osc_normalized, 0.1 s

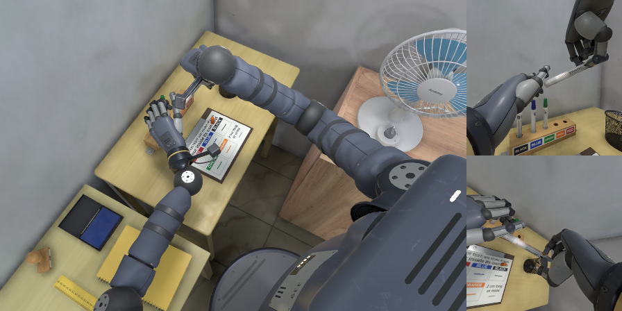R 599 -227 234, 2 -34 -94, 100 -1 3, 0, tips 17 36 105, 19 56 108, 7 45 63, -10 43 56, -22 42 51. L 626 -137 156, 60 -66 -45, -72 -20 -67, 0, tips 64 -96 80, 22 -69 99, 5 -72 105, -13 -67 99, -30 -59 85. Base. Camera 192 112 869, 28 -34 -90, -72 -70 4

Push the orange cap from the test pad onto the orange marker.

[0.000, 0.000, 0.000, 0.000, 0.000, 0.000, 1.00, 0.000, 0.000, 0.000, 0.000, 0.000, 0.000, 0.000, 0.000, 0.000, 0.000, 0.000, 0.000, 0.000, 0.000, 0.000, 0.012, -0.038, 0.029, -0.004, -0.084, 0.033, 1.00, 0.000, 0.000, 0.000, 0.000, 0.000, 0.000, 0.000, 0.000, 0.000, 0.000, 0.000, 0.000, 0.000, 0.000, 0.000, 0.000, 0.000, 0.000]
